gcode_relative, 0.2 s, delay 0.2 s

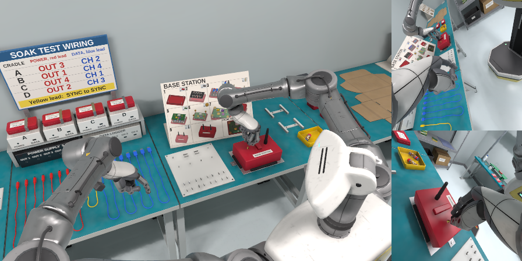R 600 -253 110, 1 0 -100, -92 -39 0, 5, tips 17 40 134, 26 62 135, 7 61 135, -12 46 60. L 511 322 231, 0 14 -99, -6 99 14, 0, tips 27 -85 102, 31 -119 131, 6 -44 70, -11 -41 63. Base. Camera -113 455 998, 65 -40 -65, -54 -84 -1

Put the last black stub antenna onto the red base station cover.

T1 G91 G1 X0.0 Y0.0 Z0.0 A0.0 B0.0 C0.0 S0.0
